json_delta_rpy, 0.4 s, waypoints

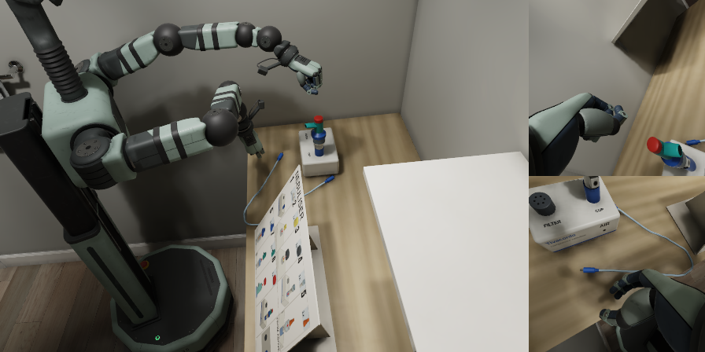R 511 -7 887, 20 64 -74, 9 -77 -64, 28, tips 12 19 105, 20 59 105, 5 59 105, -8 34 55. L 680 -130 1110, 17 -21 -96, -62 74 -27, 0, tips 29 -55 86, 17 -35 53, 4 -34 54, -8 -32 50. Base. Camera 264 -1007 1755, 18 69 -70, 93 -36 -12

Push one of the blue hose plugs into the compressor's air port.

{"right": {"position": {"x": 25.4, "y": -31.3, "z": -5.0}, "rotation": {"roll": -18.0, "pitch": -2.5, "yaw": 18.9}, "thumb": {"thumb_x": 0.1, "thumb_y": -0.2, "thumb_z": 0.0}, "index": {"index_x": 0.0, "index_y": 0.1, "index_z": 0.0}, "middle": {"middle_x": 0.0, "middle_y": -0.4, "middle_z": 0.0}, "ring": {"ring_x": 0.0, "ring_y": 0.0, "ring_z": 0.1}}, "left": {"position": {"x": 0.5, "y": 1.1, "z": -0.9}, "thumb": {"thumb_x": -0.1, "thumb_y": -0.5, "thumb_z": 0.3}, "index": {"index_x": -0.2, "index_y": 0.2, "index_z": -0.1}, "ring": {"ring_x": 0.0, "ring_y": 0.0, "ring_z": -0.1}}, "base": {"forward": 0.0, "left": 0.1, "turn_left": 0.0}}
